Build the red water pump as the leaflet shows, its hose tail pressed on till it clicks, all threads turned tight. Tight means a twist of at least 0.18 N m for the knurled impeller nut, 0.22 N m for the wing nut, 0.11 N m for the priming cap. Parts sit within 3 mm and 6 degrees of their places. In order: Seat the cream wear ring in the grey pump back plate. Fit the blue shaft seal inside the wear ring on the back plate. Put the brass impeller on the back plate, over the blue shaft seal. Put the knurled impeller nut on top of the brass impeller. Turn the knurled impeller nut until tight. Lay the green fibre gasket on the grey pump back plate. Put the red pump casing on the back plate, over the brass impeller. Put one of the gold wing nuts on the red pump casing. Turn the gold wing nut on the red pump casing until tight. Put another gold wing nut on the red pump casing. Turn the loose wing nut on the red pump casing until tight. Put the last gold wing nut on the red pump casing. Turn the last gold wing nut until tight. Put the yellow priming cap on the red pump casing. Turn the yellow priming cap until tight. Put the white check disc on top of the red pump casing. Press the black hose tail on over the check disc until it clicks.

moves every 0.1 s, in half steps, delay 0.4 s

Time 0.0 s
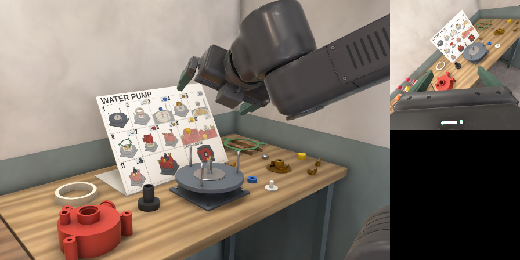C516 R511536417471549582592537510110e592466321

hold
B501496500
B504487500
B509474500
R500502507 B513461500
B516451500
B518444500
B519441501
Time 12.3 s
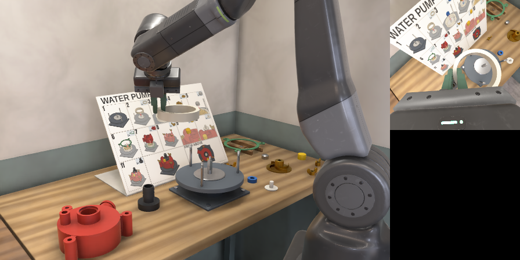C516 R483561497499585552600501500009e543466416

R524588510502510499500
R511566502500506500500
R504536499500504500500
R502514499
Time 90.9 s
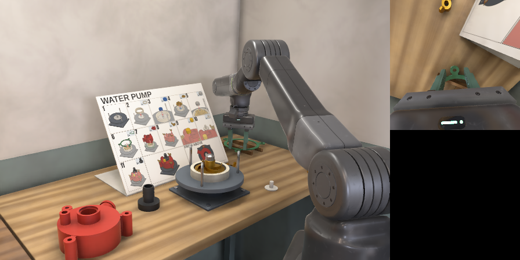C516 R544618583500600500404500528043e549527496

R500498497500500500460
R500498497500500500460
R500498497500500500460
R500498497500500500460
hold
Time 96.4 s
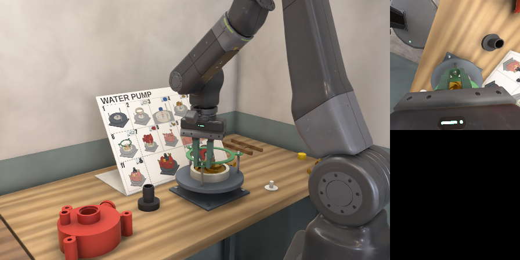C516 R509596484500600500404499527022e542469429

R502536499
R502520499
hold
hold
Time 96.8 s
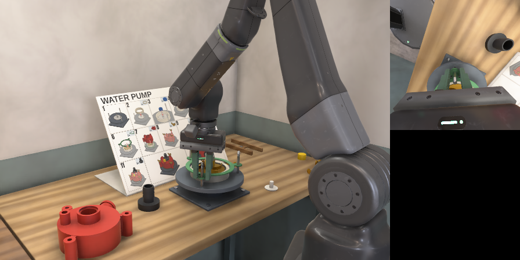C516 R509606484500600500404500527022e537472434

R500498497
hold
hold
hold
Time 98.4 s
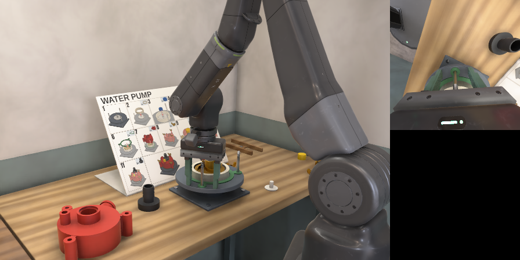C516 R509610484500600500404500527072e534475437

R486450490505502504500
R462442478514506512500
R444450469523508523500
R435468467530510532500
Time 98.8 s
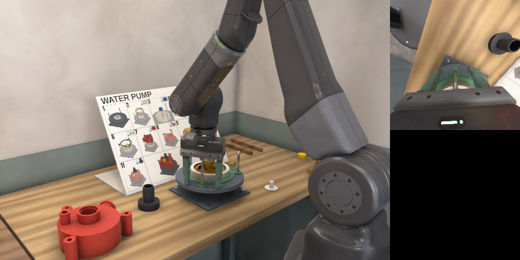C516 R509608484500600500404500527073e534474437

R435484467531510537500
R438490468525508536500
R437492464515508531500
R429496452501508526500
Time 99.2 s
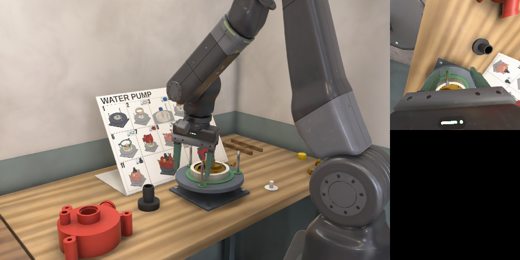C516 R500597479488598513406485530073e540468426

R418498443492510520500
R410500436486512515500
R408502433483512510500
R410502432477512499500
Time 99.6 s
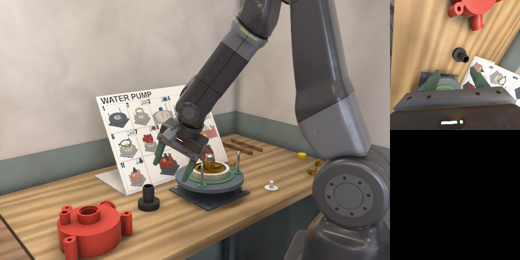C516 R487595472467590529415459533073e541466418

R419504435474512484500
R433504440471512469500
R446504448472510461500
R450500450475508459500
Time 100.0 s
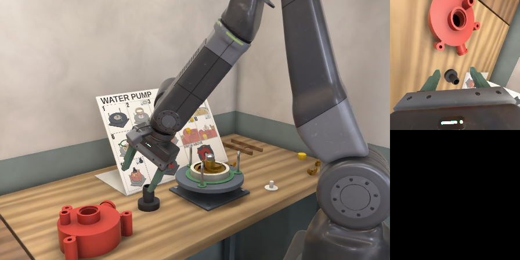C516 R468595459462590523422455544073e535468414

R455500454482508464500
R463500465491506477500
R475498479497504490500
R490498490498502497500
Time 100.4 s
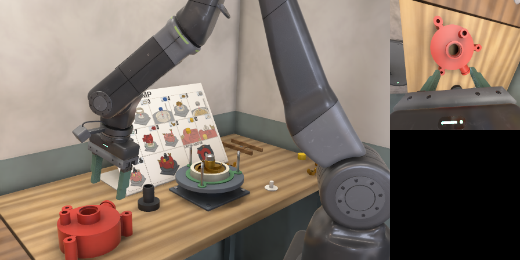C516 R453596446485599506420484558073e523473412

hold
hold
hold
hold
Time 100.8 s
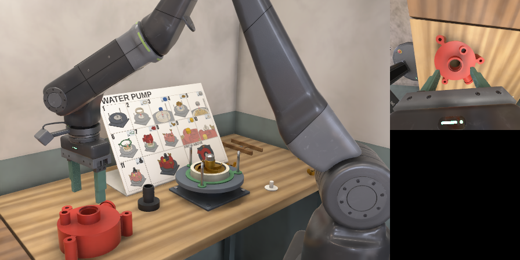C516 R446596440500600501421500561073e512479411

hold
R503498500
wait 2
R501526502
R500552500
R500558500
R502546499
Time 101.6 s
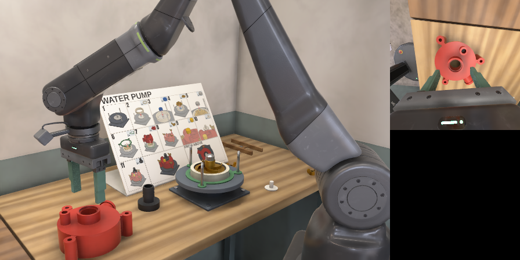C516 R446596440500600500421500561073e512479411

R503530500
R503516500
hold
R502500499
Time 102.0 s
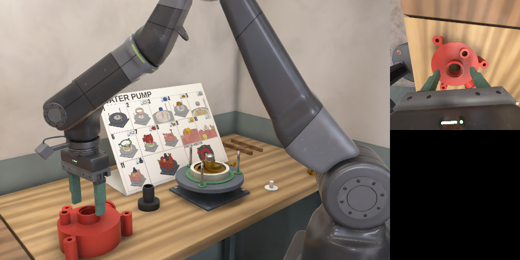C516 R445605440500600500421500561073e507483412

hold
hold
R503498500500500500460
R503498500500500500460
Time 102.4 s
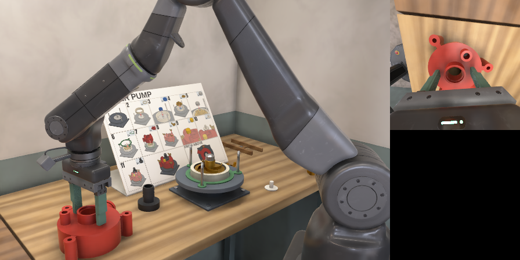C516 R446610440500600500421500561073e505485412

R503498500500500500460
hold
R502500499500500500460
R502500499500500500460
R500498500500500500490
R500488500500500500490
R502470499500496500490
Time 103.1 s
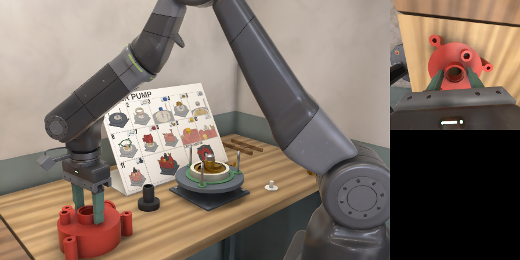C516 R446609440500600500421500561048e505485412

R504436502501484502500
R507406507501470502500
R516388513501462502500
R525390521500456500500
R537400535500452500500
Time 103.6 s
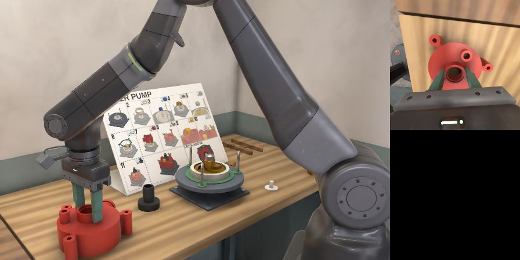C516 R445608440501600500420501560049e506484412

R551414547500450500500
R563432558501448502500
R572448564501446502500
R576466569500444500500
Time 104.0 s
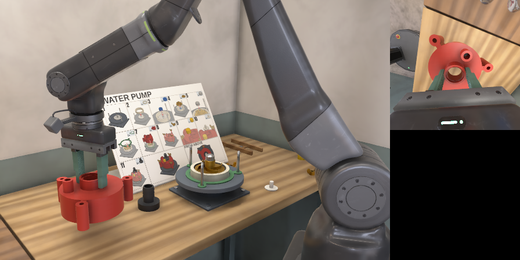C516 R448587442500600500407500537049e518475411

R580480571500444500500
R581490573500442500500
R581494573500442500500
R581496573502444499500
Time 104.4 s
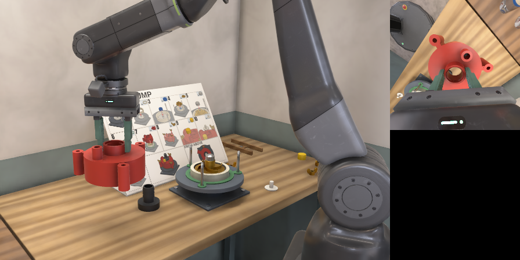C516 R461573454500600500400500498049e531469413

R581496573502444499500
R581496573500446500500
R579498574500448500500
R581498573502448499500
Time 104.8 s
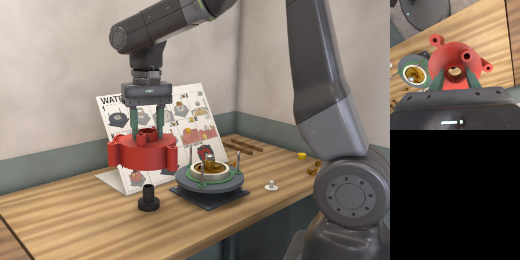C516 R478571469500600499410499456049e539467417

R580500571503450500500
R576504569501456502500
R571508565500462500500
R554510548502472499500
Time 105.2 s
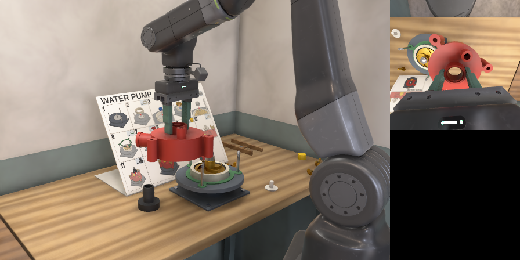C516 R495572485500600499435499424049e545466422

R532510528502482499500
R514504510
R504498502500498500500
hold
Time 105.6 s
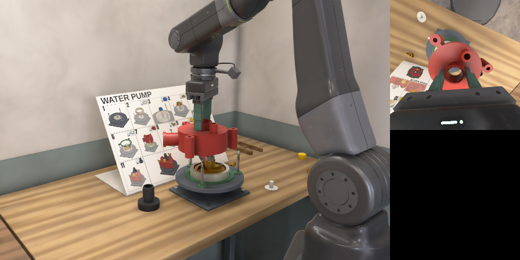C516 R511573500500600499464499407049e548467429

hold
hold
hold
R501494494
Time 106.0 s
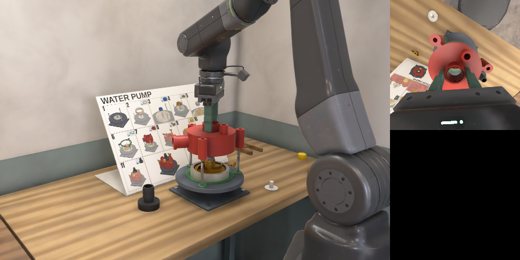C516 R515576504500600500472500404049e548468432

hold
R499492496
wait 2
R502504496501498502500
R502514496501496504500
R500520497
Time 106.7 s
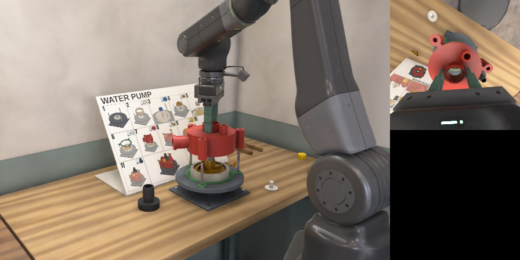C516 R515576504500600500472500404049e548468432

R502516499
R500508497
R502498496
hold
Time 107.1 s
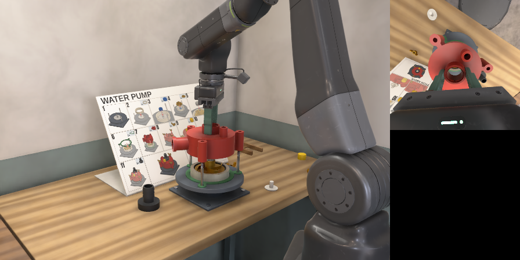C516 R515578504499600500473500404049e548469433

hold
R500518497
R499544498
R500552497
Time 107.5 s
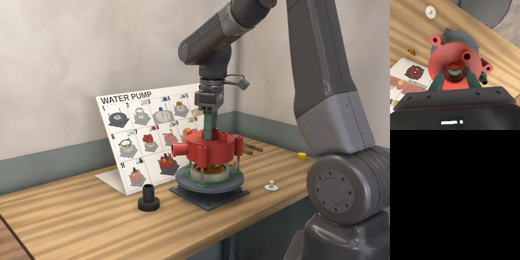C516 R515581504498600500474500404049e547469434

R502544496
R502528496
R502514496
R502502499
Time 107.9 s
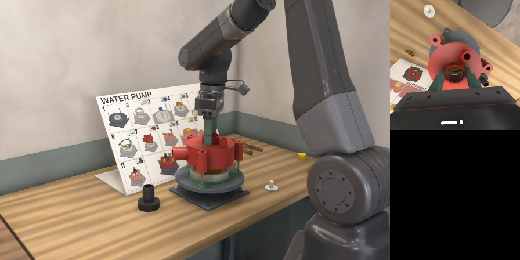C516 R515586504498600500474500404049e545471437

hold
hold
R500500497500500500514
hold
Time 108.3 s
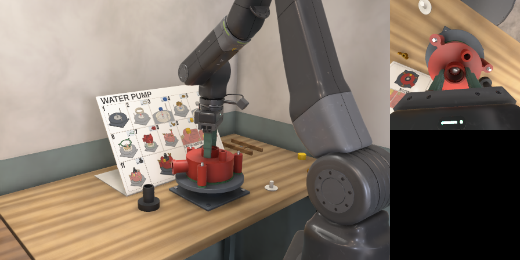C516 R515594504498600500474500404049e542473440

hold
hold
hold
hold
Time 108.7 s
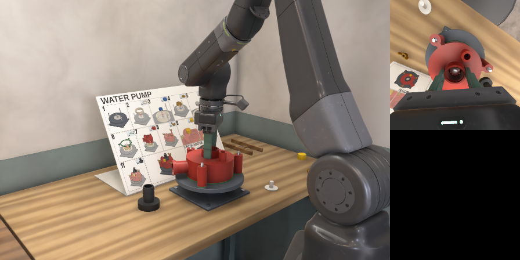C516 R515595504499600501474500404049e542473441

R500486497
R500464497
R521448509507494500500
R558448533520484501500
R587460554534476500500
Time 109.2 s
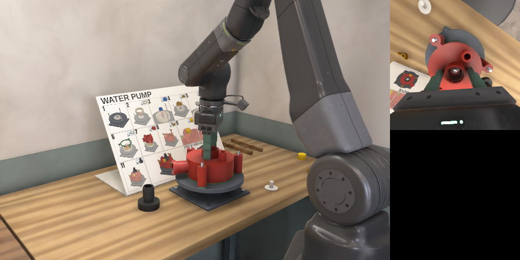C516 R515595504498600500474500404063e542473441

R603476566547474496500
R610486569550470491500
R613492569546468482500
R613496567532468472500
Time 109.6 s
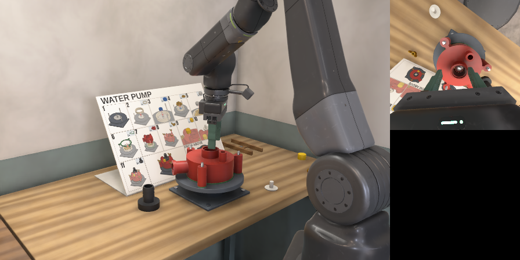C516 R520586507498600507479506402063e547470436

R613500562515470465500
R614500561502470462500
R616500560495470462500
R618500559493468463500
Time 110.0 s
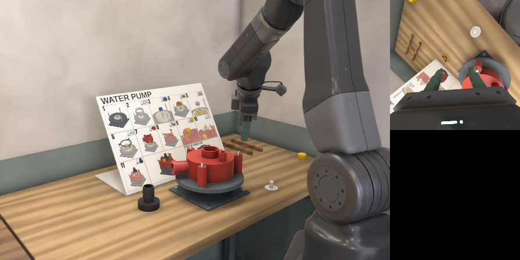C516 R543582522499592538501538408063e557467432

R618502559491468467500
R615510558488470469500
R612520558485470472500
R607536554484470474500
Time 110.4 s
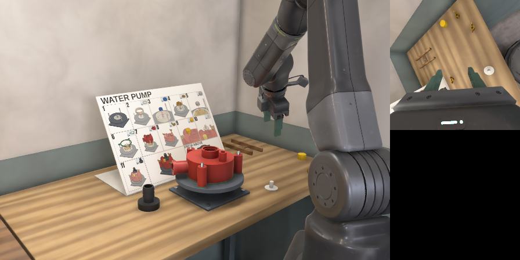C516 R567582535513589543532538413063e562469441

R598556548485472476500
R579576539489474478500
R554592528494476482500
R530584515500482486500
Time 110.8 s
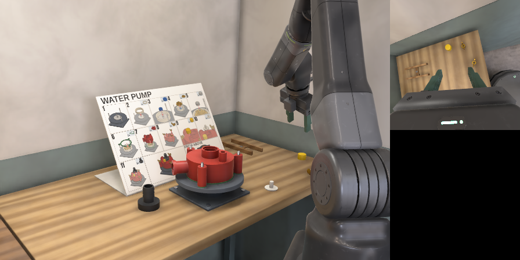C516 R592585548523589540558520421063e568475454

R512562506500488490500
R503536500501494494500
hold
R499502498
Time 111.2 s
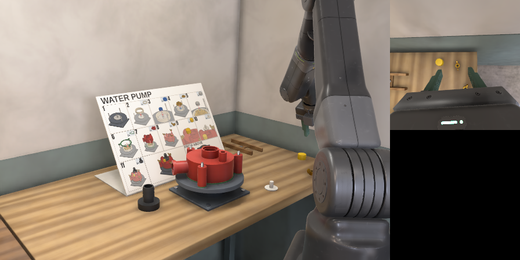C516 R609600557529588537575504434063e575486469

hold
hold
hold
hold
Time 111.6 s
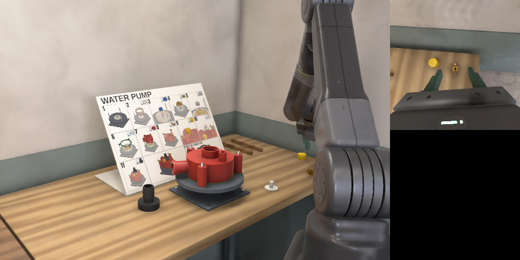C516 R611609558531587539578500438063e577491475

R500498500
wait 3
R510524510500498500484
R519546521
R516556516
R505546504
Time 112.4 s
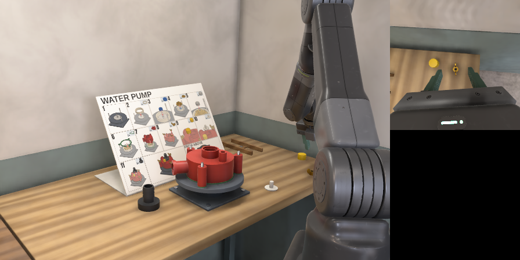C516 R611609558531587539578500438063e577491475

R499530498
R499516498
hold
hold
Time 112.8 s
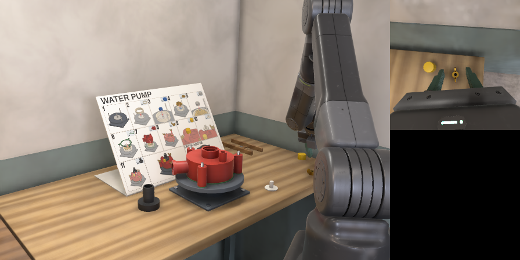C516 R613619561531587539579500438047e579497481

hold
R500498497502500499460
R500500497500500500460
R499500498500500500460
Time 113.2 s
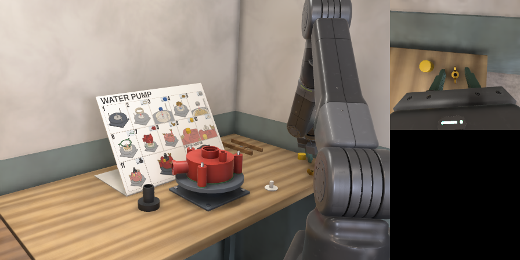C516 R613622561531587539579500438047e580500483

hold
R499498498
hold
hold
R500498497500500500468
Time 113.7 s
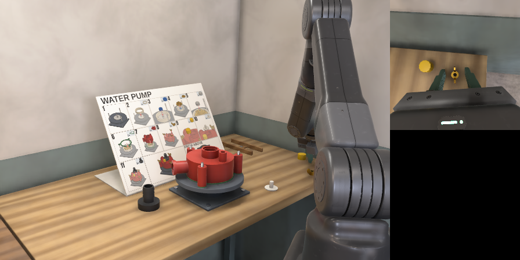C516 R613622561531587539579500438047e580500483

hold
hold
R499492498
R499480498
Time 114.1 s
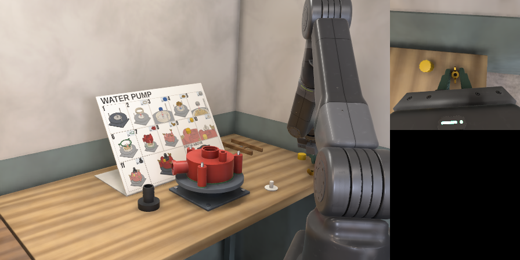C516 R613622561531587539579500438017e580500483

R485462489
R460444472500496500500
R435436453500492500500
R418442443500490500500
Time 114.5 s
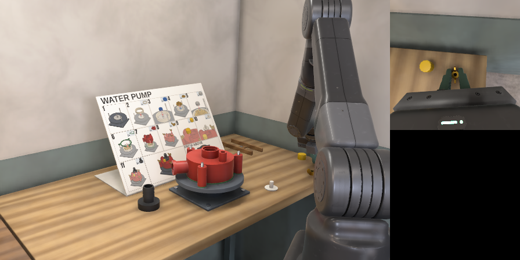C516 R613621561531587539579500438016e580500483

R412450438500488500500
R409456437500488500500
R408458436500488500500
R407462434498488501500
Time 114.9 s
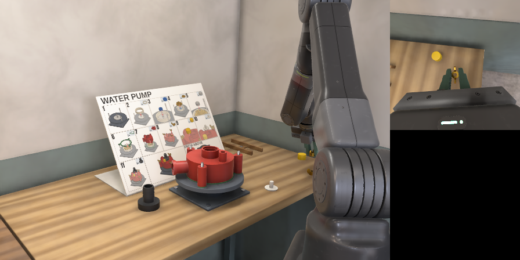C516 R604610555529587541581500442016e575491475

R407462434498486501500
R408462436498486501500
R408460436500488500500
R405462435500488500500
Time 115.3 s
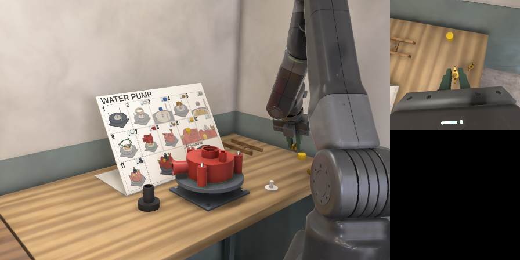C516 R584600541526586543586500449016e567480461

R404462433498486501500
R405464435498488501500
R407470434500490500500
R408480436500490500500
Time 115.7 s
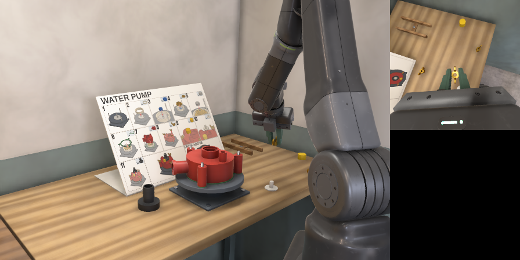C516 R564592528522586546590500457016e559472446

R427498449498492501500
R460520472
R486528490
hold
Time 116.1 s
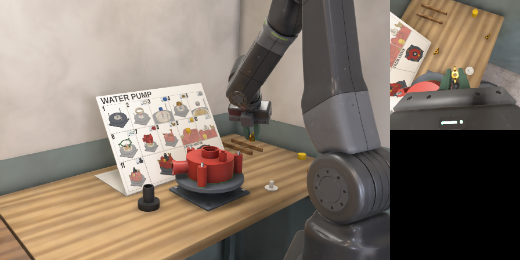C516 R544585514518586547594499465016e555466431

hold
hold
R500506500501500502500
R500514500
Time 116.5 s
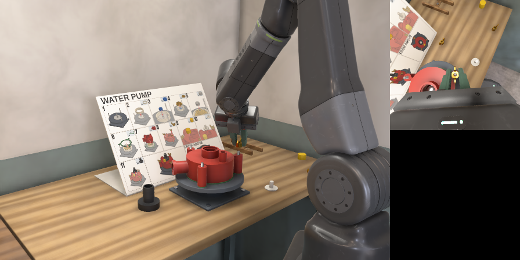C516 R536588509517587547595499468016e551467429

R500518500
R500516500
R502514499
R502510499501502502500
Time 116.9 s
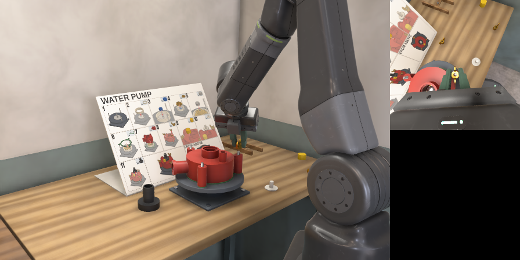C516 R536589509516587547595500468016e551467430

R502506499501522502500
R502502499500546500500
R503502498500566500500
R503502498500576500500
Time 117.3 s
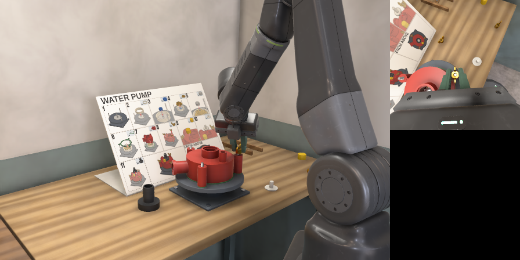C516 R536593509516587547595500467016e549468433

R503500498500582500500
R502500496503584500500
R502500496503584500500
R501500494502582499500
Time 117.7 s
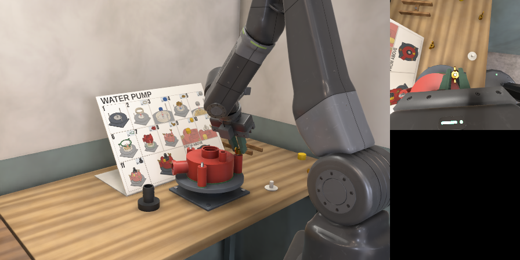C516 R537593509532587538577500436016e545470435

R501500494502582499500
R499500496503582500500
R499500496503582500500
R499500496503580500500
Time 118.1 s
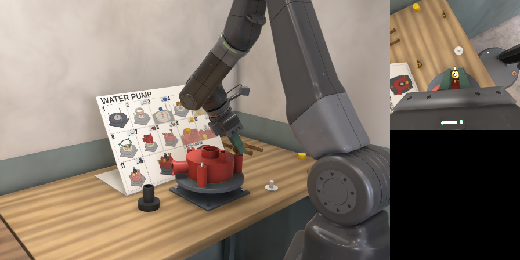C516 R538593508548587513526500403016e538475442

R498500497502564499500
R498500497502544499500
R499500498503524500500
hold
